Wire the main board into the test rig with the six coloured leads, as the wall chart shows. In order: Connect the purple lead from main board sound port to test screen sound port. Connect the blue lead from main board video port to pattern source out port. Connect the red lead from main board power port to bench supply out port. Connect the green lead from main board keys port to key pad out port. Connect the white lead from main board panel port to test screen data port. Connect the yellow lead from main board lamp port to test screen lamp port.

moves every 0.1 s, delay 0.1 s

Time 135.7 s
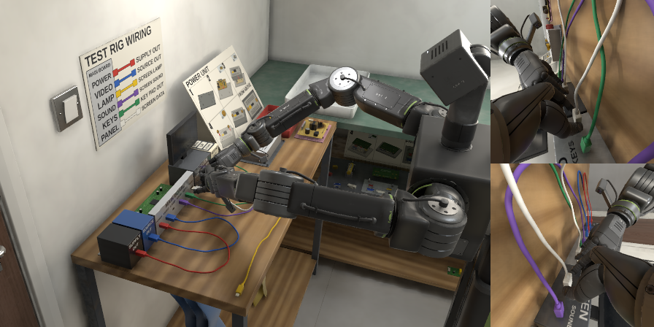C531 R476702562429566526463497407008t510524604i513552606m506537556r492535549l482534545e578635581 L468702544428562530463503407008t511476605i513448605m506463556r492465549l482466545e519640450

hold
hold
hold
Rt503509498i501491497 Lt502491498i501509498
R499499500t504512497i502488496m500501499l500500499 L500499499t503487496i502512496m500499499r499499499l500500499
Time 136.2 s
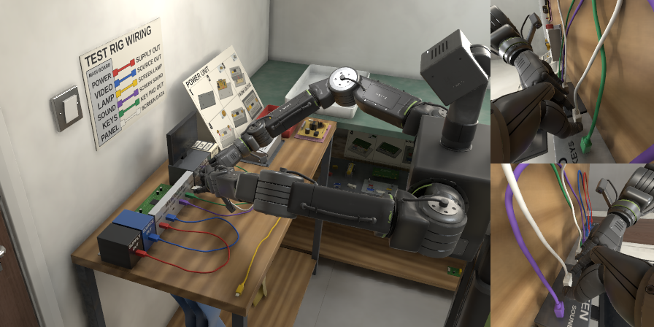C531 R476702562429566526463497407008t510524604i513552606m506537556r492535549l482534545e578635581 L468702544428562530463503407008t511476605i513448605m506463556r492465549l482466545e519640450

R498500500t503513497i502487496m500501498r500500499l500501499 L500499500i502513496m500499498
R497500500 L499499501r500499498
R497500500m500500498r500501498l500501499 L498499501l500499499
R497499501 L498499501m500500499
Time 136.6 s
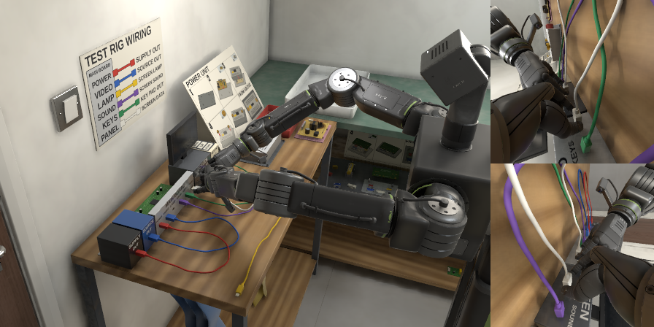C531 R475702562429566526463497407008t511524605i513552605m506538554r492535548l482535544e577636580 L467702544428562530463503407008t512476604i513448605m506462554r492464548l482466544e520640451

R497499501 L497499500
R497499501 L497499500499500501500
R497499501501501500500 L496499499
R496499501502501499500t502516495i502485495 L496500500l500500499
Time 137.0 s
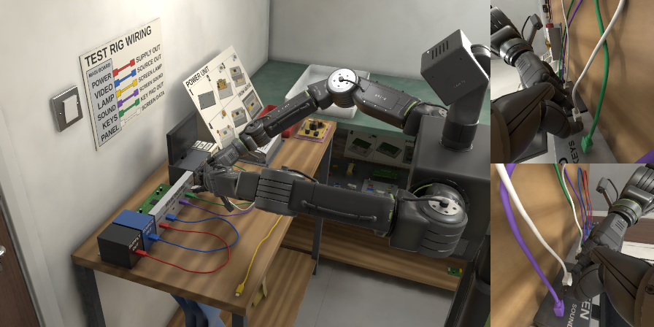C531 R474702562429566526463497407008t512524605i513552605m506538553r492536547l482535543e576636579 L466702545428562530463502407008t513475604i513448605m506462553r492464548l482465543e520640452

R495499501t502518494i503483493 L495500500499500501500t501484496i502515495
R494499502502500499500t502521493i503481492 L495500501498500501500t502482494i503517493
R494500502t502523492i504478491 L494500501t501480493i503520492
Rt502525490i504477489 Lt502478492i504522491
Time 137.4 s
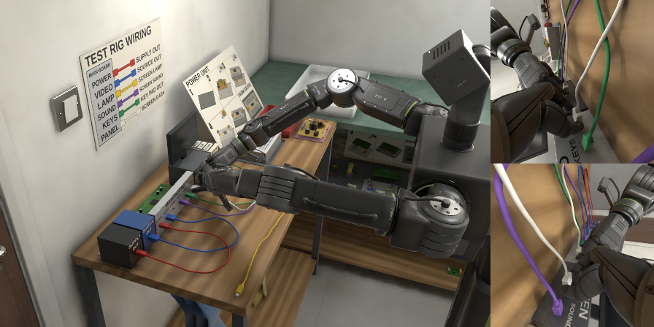C531 R473702563430566527463499407007t513525605i513551605m506538553r492536547l482535543e575635577 L466702545427562530463500407007t514475604i514448605m506462553r492464547l482465542e521639454

Rt502526490i505476489 Lt502475490i505524489
Lt502474490i505525489
hold
hold
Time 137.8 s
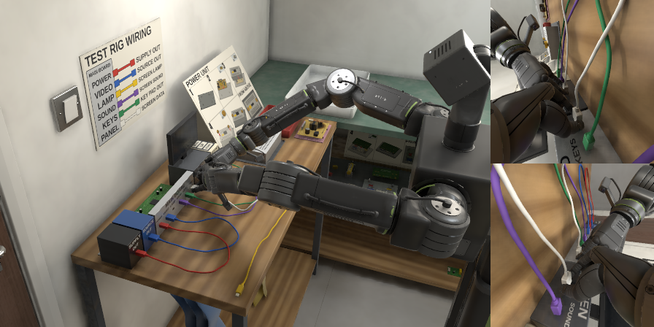C531 R473702563430566527463500407007t514525605i513551605m506537553r492536547l482535543e574635577 L465702545427562529463500407007t514475604i513449605m506462553r492464547l482465542e521639455

hold
R496501503 L495501500
R495501503 L494501500
R493501504 L492501500
R492501504 L491501501t501475490i505524489
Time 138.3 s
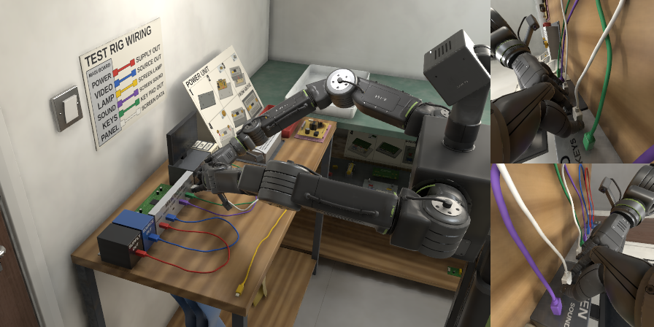C531 R473702563430566527463500407007t515525605i513551605m506537553r492536547l482535543e574635577 L465701545427562529462500407007t515475605i513449605m506462553r492464547l482465542e521639455

R491501504 L491501501
R492501504 L491501501
L493501501
hold
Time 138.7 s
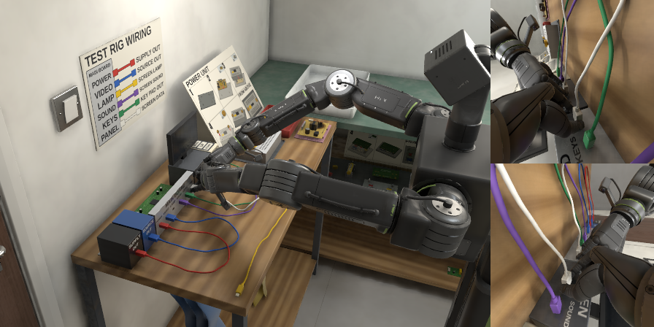C531 R472702563430566527464500407007t515525605i513551605m506537553r492536547l482535543e573636576 L464701545427562529462500407007t515475604i513449605m506462553r492464547l482465542e522639457

R497501502t500525490i505477490 L496502499500499500500
R500501500 L500501498
R502501500 L502501497
R504501499 L503501497
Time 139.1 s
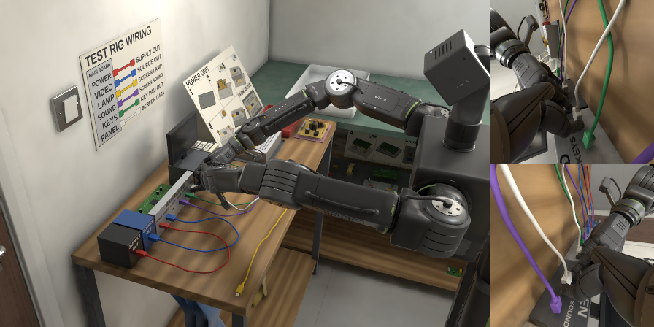C531 R472702563430566527463500407007t515525604i513551605m506537553r492536547l482535543e573635576 L464702545427562529463499407007t514475604i513449605m506462553r492464547l482465542e522639456

L503500497
hold
hold
hold
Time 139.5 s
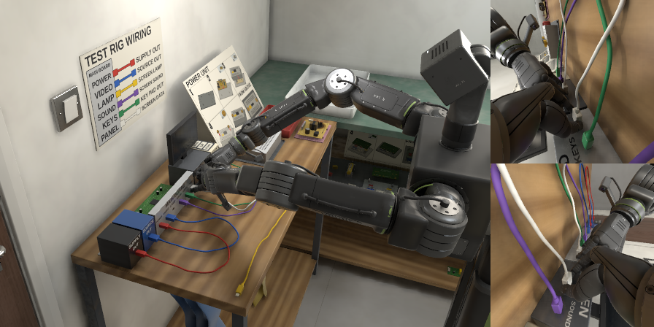C531 R472702563430566527463500407007t513525604i513552605m506537553r492536547l482535543e575635577 L465702545427562529463500407007t513475604i513448605m506462553r492464547l482465542e521638454

hold
Rt501512497i502487496 Lt502487496i502513496
Rt501500500i500499500 L501500498t501500500i500501500
R500500499t500499500i500501500 Lt500501500i500499500
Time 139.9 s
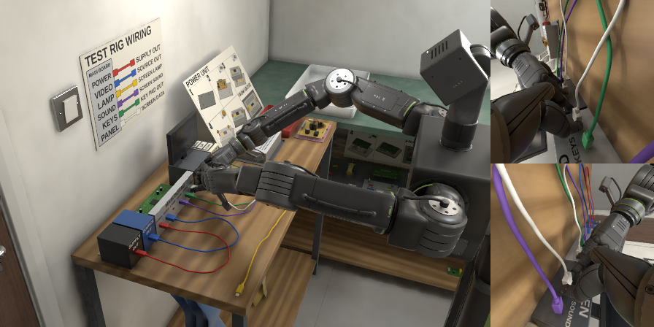C531 R472702563430566527463500407007t513525604i513552606m506537553r492536547l482535543e575635578 L465702545427562529463500407007t512475604i513448606m506462553r492464547l482465542e521638454

Rt500499500i500501500 Lt500502500i500499500
Rt500498500i500502500 Lt500502500i500499500
Rt500498500i500502500 Lt500503500i500498500
Rt500494499i500506499m500500503r500498502l500499502 Lt500505500i500494499m500501503r500500501l500501503
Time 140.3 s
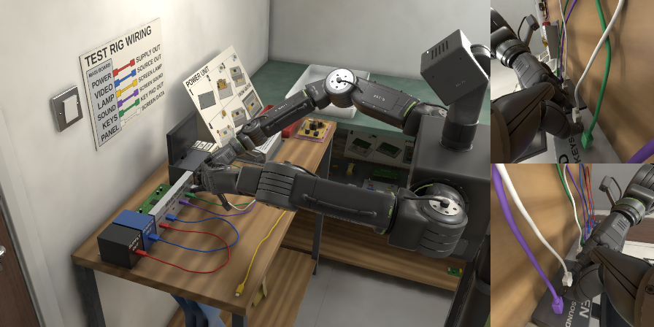C531 R472702563430566527463500407012t513522605i513555606m506537553r492536547l482535543e575635577 L465702545427562529463500407012t512478605i513445606m506462553r492464547l482465542e521638454

Rt500496500m500499503r500498503 L501499499t500504500i500495499m500502504r500503503
Rt500498500m500500505r500498505l500498504 Lm500502506r500502505l501502505
Ri500501500m500500505r500500504l500500503 Li500499500m499500505r500501503l500501502
Rm500500505r500500503l500500503 Lm499499505r500500502l500500501
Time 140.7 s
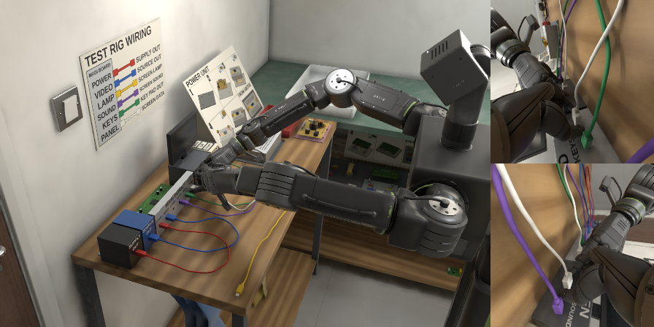C531 R472702563430566527463500407018t512518604i513560605m506537557r492534551l482534546e575635577 L465702545427562529463500407016t512481605i513440605m506465558r492466551l482467547e521638454

Rm500500504l500500502 Lr500500502l500500501
R500499500r500500502 L500499499
Rr500500502l501499502 Lt501500500i500501500r500500502
R501497499 L501497499m500500501r500500502l500500501
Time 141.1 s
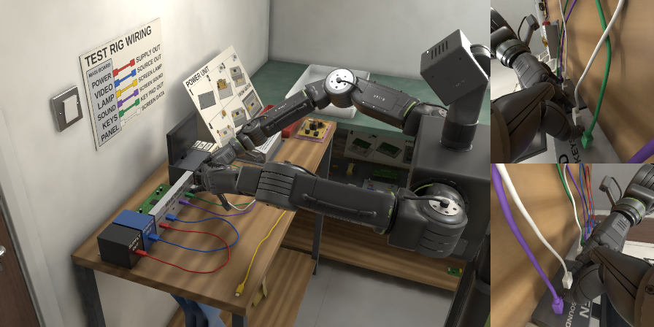C531 R472702563430566527463500407017t512519604i513560605m506537562r492534554l482534549e575635577 L465702545427562529463500407017t512482605i513440605m505464562r492466553l482467548e521638454

R501493499r500500501 L501494499l500500501
R502486499501501500500 L502486498l501500502
R503476499501502500500 L502477496500499500500
R506471499500505500500t500502500 L503471489500495500500t500498500i500502500
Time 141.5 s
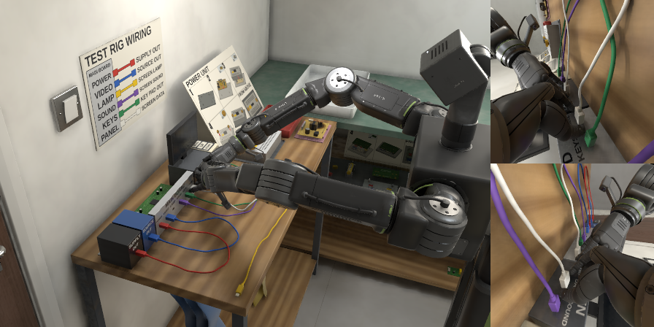C531 R472700563430566528463500407017t512519604i513560605m506537562r492534555l482533550e575634577 L465700545427562529463499407017t513481605i513440605m505464562r492466555l482467549e521637454

R511471500500511501500t501508499i501494499l500500499 L503472479501488500500t500490498i501509498m500500499r500500499l500500499
R516476502500517501500t500502500i500499500l499500500 L503477468501482500500t500497500i500502500m500499500r500500501l500500501
R519481502500522501500t500505499i500495499l500500499 L503482461501477500500t500490498i501510498m500500499r500500499l500500499
R521486503500525501500t499498501i499501501l500500501 L503486456501475500500t499503501i499497501m500500501r500500501l500500501
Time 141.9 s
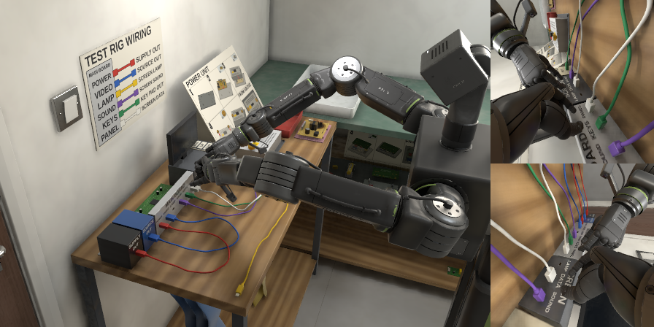C531 R476691564435565538449500414011t513523604i513557605m506537562r492534555l482533550e580625580 L465691536423562517478500402008t513475604i513445605m505463562r492466555l482467550e520628446

R522490503500526501500t500498500e514498512 L503489454502474500500t500504501
R521492504500527501500e512508513 L502492454502473500500
R520494505500527501500e509514512 L500494454501473500500
R518495506500527501500e503514507 L498496455501472500500t500501500
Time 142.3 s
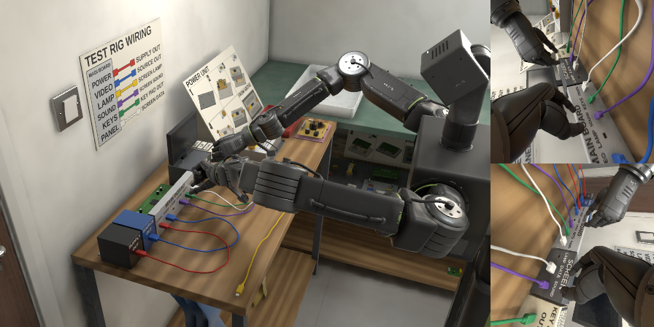C531 R482688566445565553429498429013t513521604i512558606m506537562r492534555l482533550e583624583 L466688524421562499503502400013t513479605i513443605m505464563r492466556l482467550e519627437

R516497507500527501500 L495497455501472500500
R513497508501527501500 L493497456501472500500
R511498508501527501500 L490498457501472501500
R508499509501527501500 L487499458501472501500
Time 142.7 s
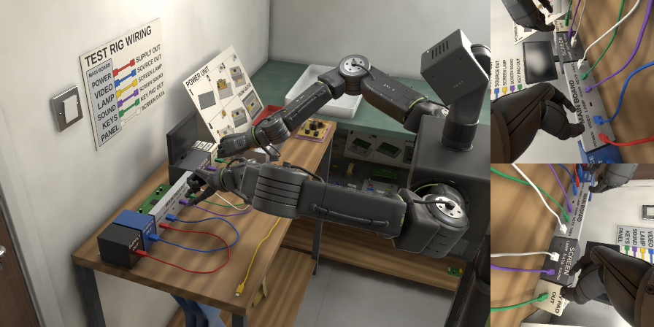C531 R487688569465565568410498455014t513521604i512558606m506537562r492534555l482533550e583628584 L464687508426562475535504406013t513479605i513443605m505464563r492466556l482467550e518625431

R505500511500527502500 L485501459501472500500e498510494
R502501512500527502500e480504483 L482501461501472500500e498512498
R499502514500527502500e478505480 L479503462501472500500
R496502514501527501500 L476503462501472500500
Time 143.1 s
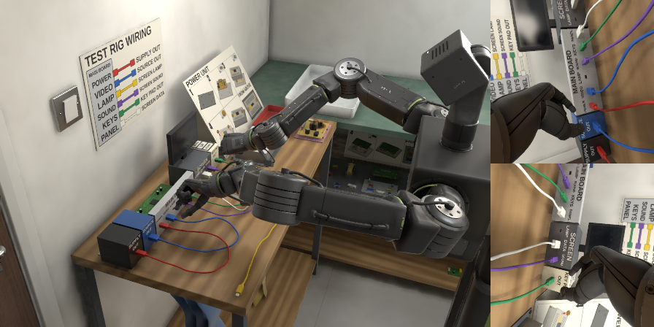C531 R489688573485564575402496483014t513521604i512558606m506537562r492534555l482533550e578629580 L458688495436563455561505421013t513479605i513443605m505464563r492466556l482467550e518628429

R495503515501527501500 L475504463501472500500
R494504516500527501500e475509473 L473504463501472500500e499508513
R493504517500527502500e475510471 L472505463501472501500e499510515
R493503516500525502500 L474504466501474501500e499511516
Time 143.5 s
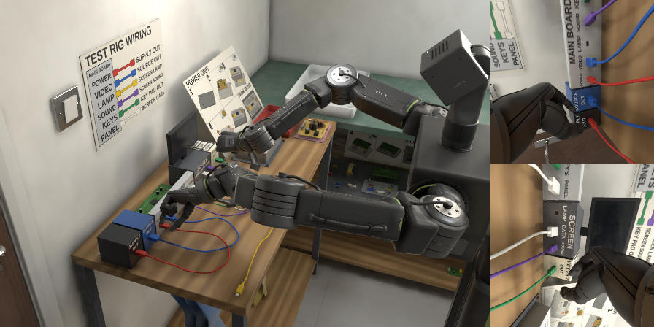C531 R488689578504564577400495509014t513521604i512558606m506537562r492534555l482533550e573631575 L452689484450564441579506439013t513479605i513443605m505464563r492466556l482467550e517630430

R494503513501522501500 L477503470501477501500e499512516
R495502510501517501500 L482502476501482500500
R497501507501512501500 L488501483501488500500
R499500505500507501500 L493500490500492500500
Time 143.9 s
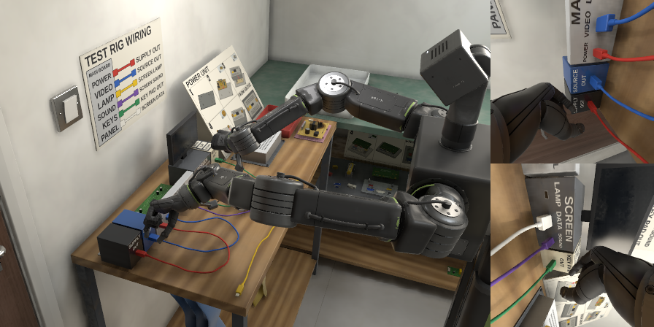C531 R486691582522564574406494533014t513521604i512558606m506537562r492534555l482533550e566635566 L444690474466564431592507461013t513479605i513443605m505464563r492466556l482467550e517633435

hold
hold
hold
hold
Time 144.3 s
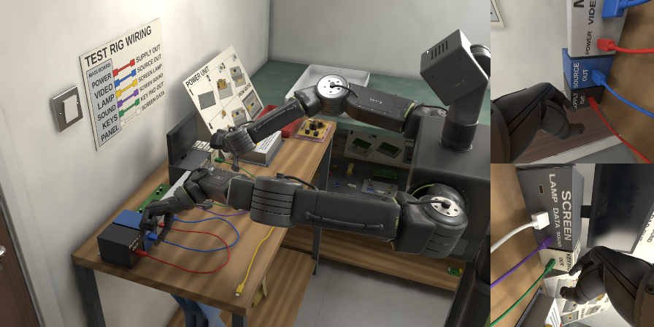C531 R486691583523564573407494535014t513521604i512558606m506537562r492534555l482533550e566635565 L443691473469564430593507465013t513479605i513443605m505464563r492466556l482467550e517634436

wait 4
R501499501
hold
L501499500
hold
hold
B499500500
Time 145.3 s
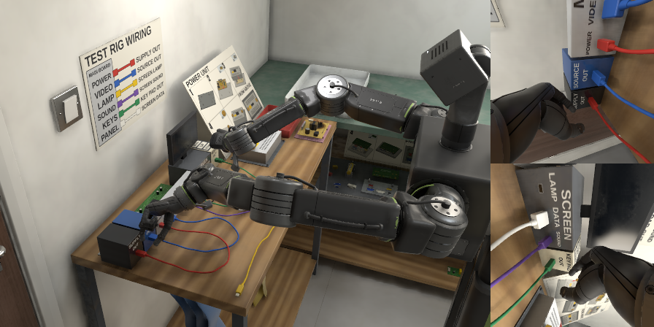C531 R486691583523564573407494535014t513521604i512558606m506537562r492534555l482533550e566635565 L443691473469564430593507465013t513479605i513443605m505464563r492466556l482467550e517634436

B493500500
R502499499 B482500500
B468500500
B455500500
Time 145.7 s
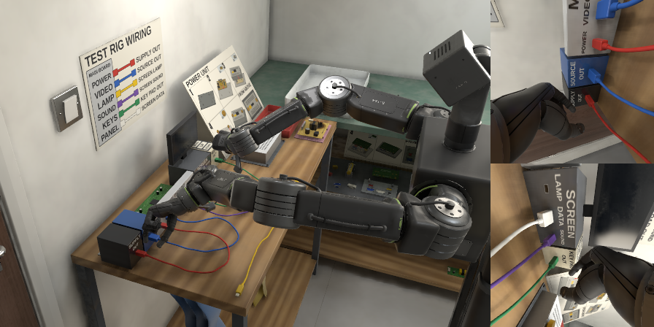C531 R491691581524564573407494535014t513521604i512558606m506537562r492534555l482533550e572635563 L449691471469564430593506465013t513479605i513443605m505464563r492466556l482467550e523634433

B445499500
B438499500
B435500500
B435500500
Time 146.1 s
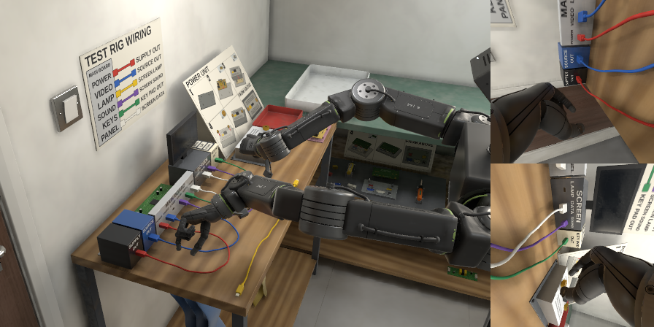C531 R516690572523564573407494535014t513521604i512558606m506537562r492534555l482533550e595635554 L473690462469564430593507465013t513479605i513443605m505464563r492466556l482467550e546634424

B438500500
B444499500
B453500500
B464500500
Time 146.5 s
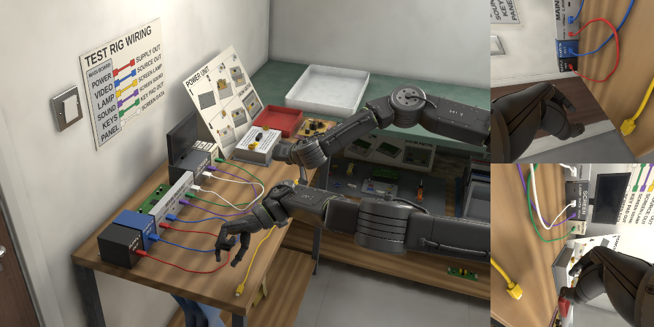C531 R538690563523564573407493535014t513521604i512558606m506537562r492534555l482533550e617636545 L495690453469564430593507465013t513479605i513443605m505464563r492466556l482467550e568634416

B477500500
hold
R499501501
hold
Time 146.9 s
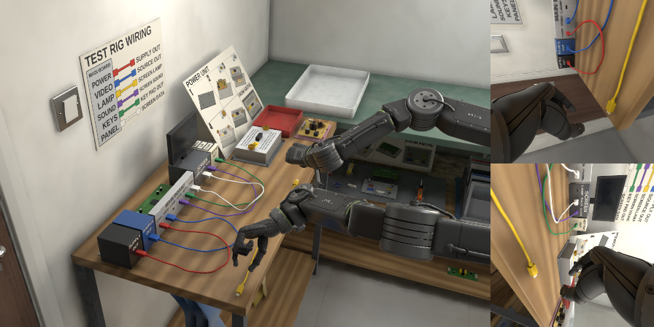C531 R543691561523564573407494535014t513521604i512558606m506537562r492534555l482533550e622636543 L500691451469564430593507465013t513479605i513443605m505464563r492466556l482467550e574635415

hold
hold
hold
hold
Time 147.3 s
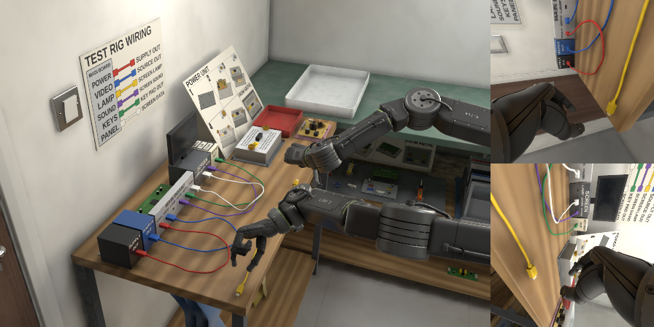C531 R543690562523564573407493535014t513521604i512558606m506537562r492534555l482533550e622635543 L500690451469564430593507465013t513479605i513443605m505464563r492466556l482467550e574634414

hold
R500510500500501500500 L500509499
R501519500500502500500 L499519497500499500500
R501531500500503500500 L498532496500498500500
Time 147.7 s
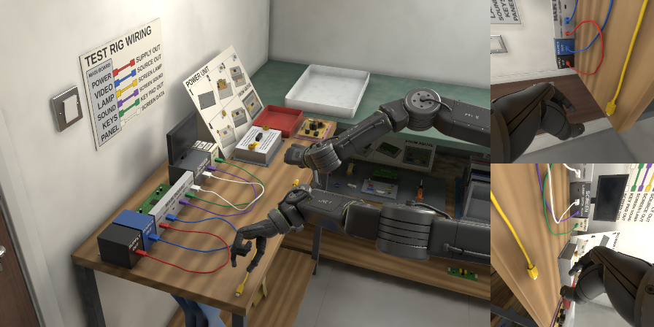C531 R542692562524564573407494536014t513521604i512558606m506537562r492534555l482533550e622636543 L500692451469564430593507465013t513479605i513443605m505464563r492466556l482467550e574634414

R500538501500504501500 L497539496
R500538500 L498539497500498500500
R500534500 L499533498
R501525500 L501525499
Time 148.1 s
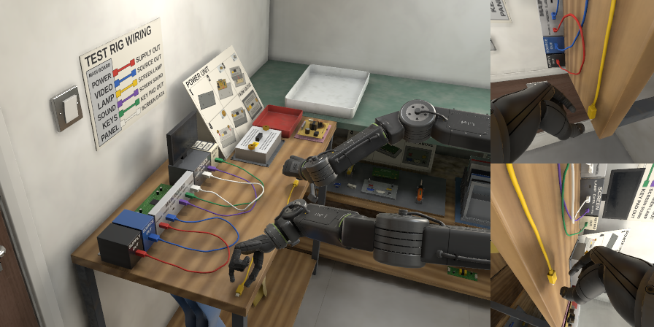C531 R542704562526565572408493539014t513521604i512558606m506537562r492534555l482533550e620645540 L499704450471564429594506467013t513479605i513443605m505464563r492466556l482467550e574644417

R502518500 L502517499
R502510500 L502510499
L501505500
R501502500 L501502500
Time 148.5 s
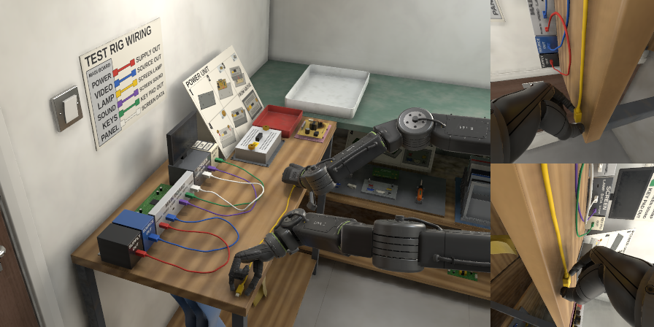C531 R542709562526564572408493539013t512521604i512558606m506537562r492534555l482533550e619649538 L499709450471564429594506467013t512479605i513443605m505464563r492466556l482467550e574647418

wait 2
Rt502499501 Lt502500500
hold
Rt503499501 Lt503500500
Rt502502501i500496500 Lt502497500i500503500
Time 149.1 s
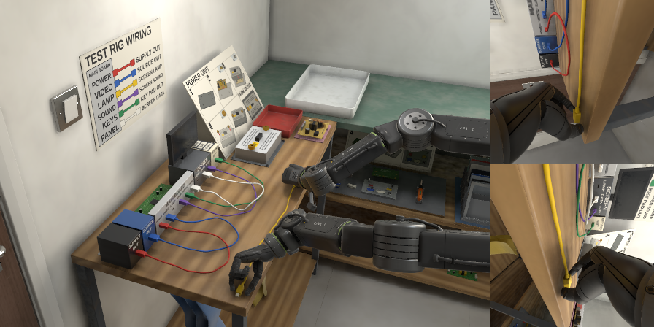C531 R542709562526565572408493539014t511521604i512558606m506537562r492534555l482533550e619649538 L499709450471564429594506467013t511479604i513443605m505464563r492466556l482467550e574647419

Rt502505500i501494500 L501501501t502495500i500505500
Rt502506500i501493500 L501501502
Rt502507500i501493500 Lt502495500i500505500
R500500500t502506500i500494500 Lt503495500i501505500
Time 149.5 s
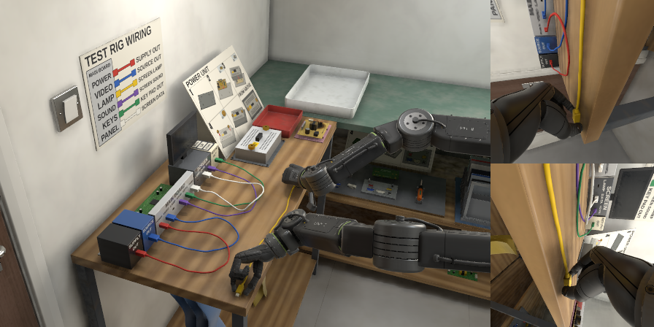C531 R542709562526564572408493539006t510525605i513551606m506537562r492534555l482533550e619649538 L499709450471564429594506467007t510476604i513447605m505464563r492466556l482467550e574647419

Rt502506500i500493500 L501500501t503495500i501505500
Rt502504499i500496499 Lt502495500i501506500
Rt503509497i502492497l500500499 Lt502495500i501507500
Rt503513495i502487494m500500497r500500497l500500498 L501499500t502497499i501505498
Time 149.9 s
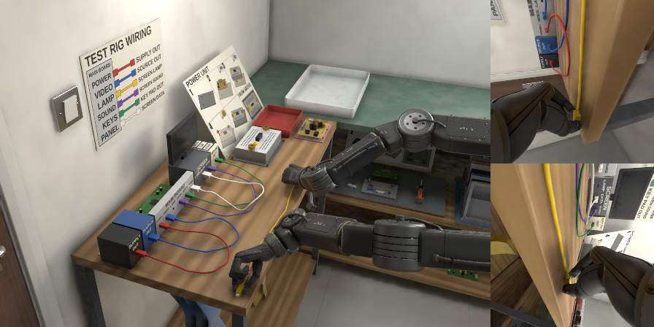C531 R542709562526565572408493539003t510526605i513548607m506537562r492534555l482533550e619649538 L499709451471564429594507467003t511473605i513450607m505464563r492466556l482467550e574647419

R502496500500499500500t504517494i503487494l501500498 L501496500500501500500t503492497i502509496m500500498r500500498l500500499e501495500
R502490499500498500500l501500498 L501490500500502500500t503487495i502514494m500500497l500500498
R502480499500495500500t503514495m500500497r500500498l501500498 L502480501500505500500t503488496i502511496r500500497l501500498
R502471497501492500500t502509497i500490496r500500498 L504471503500508500500t501492498i501507498m500500497l501500498
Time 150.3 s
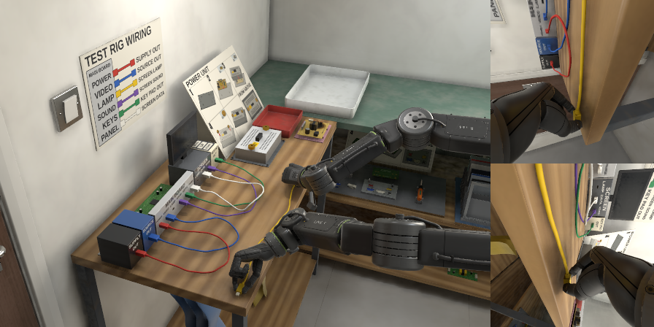C531 R542707562525564572408493538002t511529604i516548606m506537558r492534552l483533548e620647540 L499707451469564429594506465002t512472604i513451606m505463560r492466554l482467549e574645418

R502469492501486499500t502506499i499493498m500500497r499500498l500500498 L508468507500514500500t501494498i501506498r500500498l501500498
R501470488501481499500m500500497r499500498l500500498e511469517 L511470513500520500500m500500497r500500498l500500498
R499475484500477499500m500500498r500501498 L513475518500523500500r500500498l500500498
R499479482500475499500t502509498i501491497r500501499l500501499 L514480521500525500500t501492498i501507498m500500498
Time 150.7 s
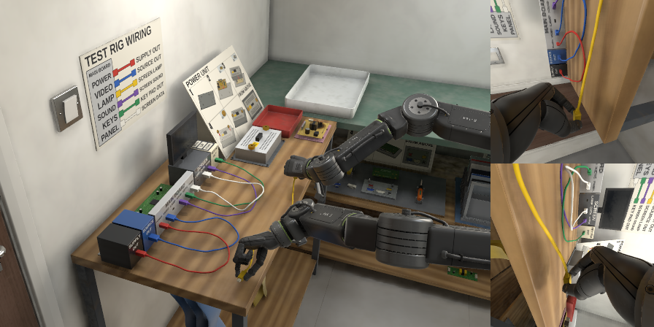C531 R541698559512563576402493520003t511527605i514549606m506537555r492534550l482533545e623638546 L501698454457564436586506449003t512473604i513451606m505463557r492466551l483467546e573637411

R499483481500474499500t502510497i501490496r500501499l500501499 L515483522500526500500t501491498i501509497m500500498r500499498l500499498e500490478
R499485481500474499500t502511497i502489496m500500499r500501499l500501499 L515485523500526500500t501489497i502510496m500500498e501492478
R499487480500474500500t502513496i502488495r500501498l500501499 L515486523499526500500t501489497i502511496m500500498r499499498
R499488480500474500500t502514495i502487495m500501498l500501499 L515488523499526500500t501487496i502512496m500500498r499499498l500499499
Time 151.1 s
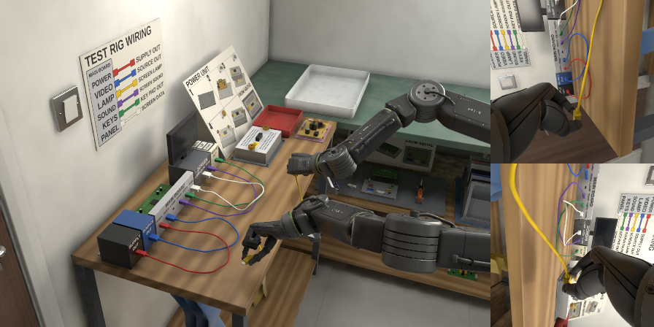C531 R540694554494563577400494496003t511528605i514548606m506537554r492535549l482534544e627633550 L504694461443564448571506430002t511472604i514451605m505463555r492466549l482466545e573634406

R498489480500474500500l500501499 L515489524499527499500m500499498l500499499
R498490481500473499500 L515490523500527499500t502487496i502513495l500499499
R498491481500473499500l500500499 L515492523500527499500r500499499
R498493482500473499500e512494511 L514493522500526500500
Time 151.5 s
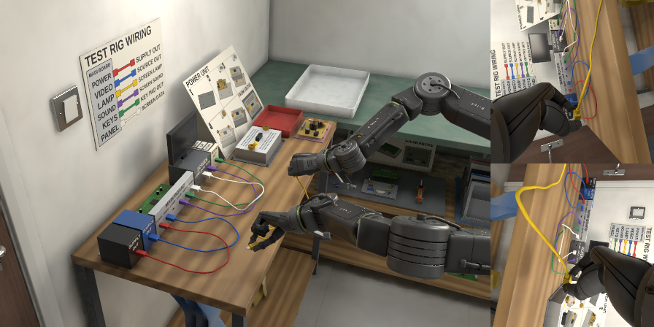C531 R538690547470563572406495465003t511528604i513548606m506538553r492536547l482535543e633629556 L508690470430564468545505411002t511472604i513452605m505462553r491465548l482465543e574631399

R498495482500474500500e511494509 L514495522500526500500
R498496483500474500500e508496507 L513496522500526500500
R498498483500474499500 L513498522500527499500
R498500483500474499500 L513500522500527499500
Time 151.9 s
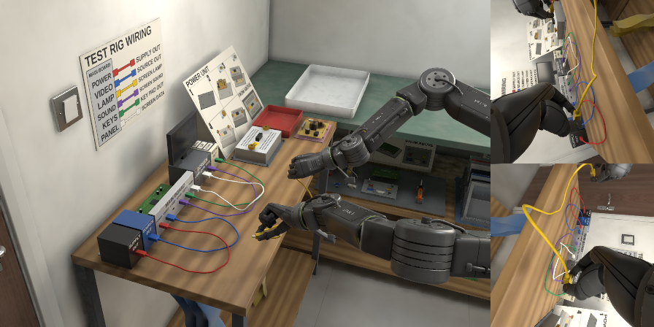C531 R537689541452563561420496441003t511528604i513548606m506538553r492536547l481535543e636627559 L512689478424563488519504402002t511472604i513452605m505462553r491464547l482465543e575630396

R498502483500473499500 L513502522500527499500
R497504484499474500500 L512504521500526500500
R497505484500474500500 L512505521500526500500
R497506484500474499500 L512506521500526500500
